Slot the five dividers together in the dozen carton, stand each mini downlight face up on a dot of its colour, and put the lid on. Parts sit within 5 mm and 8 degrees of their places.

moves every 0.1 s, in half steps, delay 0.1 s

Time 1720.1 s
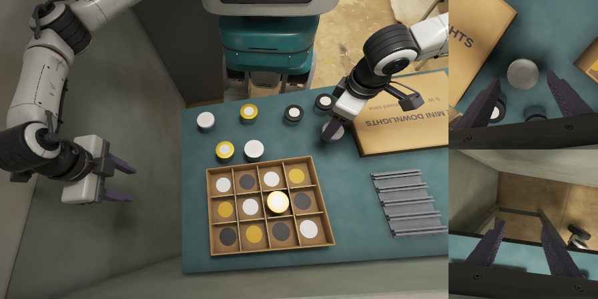C566 R416625279500600500491500600063e398566352 L555640320500600500436500423080e627550328

L524430480
L528414476
L532406473
L530412475e517484530
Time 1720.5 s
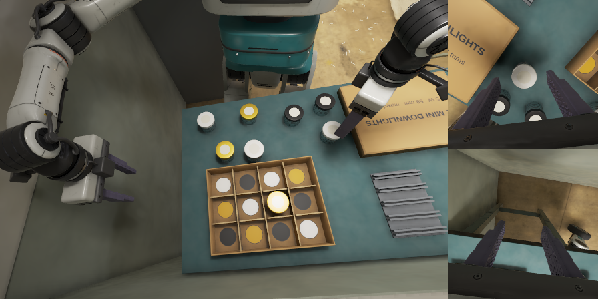C566 R416625279500600500491500600063e398566352 L560625315500600500436500423080e632549335

L526424480e508482522
L518444486
L512464490
L506482494
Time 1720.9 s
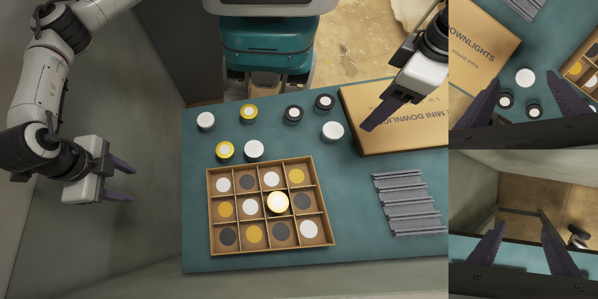C566 R416625279500600500491500600063e398566352 L566608311500600500436500423080e635546340

hold
hold
hold
L494516506
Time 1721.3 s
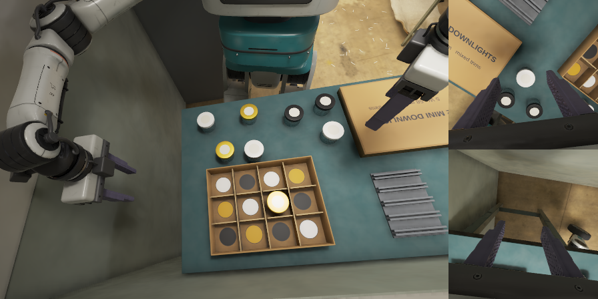C566 R416625279500600500491500600063e398566351 L566606310500600500436500423080e635546340

L486534512
L478554518
L470570523
L466584527e484504472
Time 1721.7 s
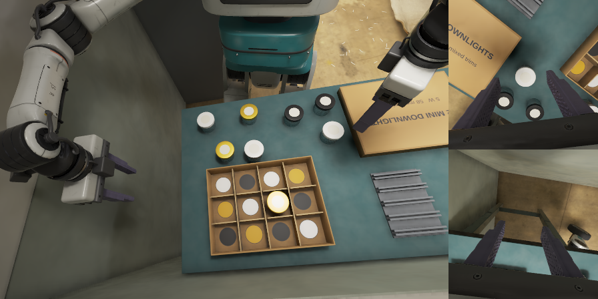C566 R416625279500600500491500600063e398566351 L563615313500600500436500423080e634547338

L466592529e477504466
L472586524e475510464
L478574518e481514468
L488556510e486514478
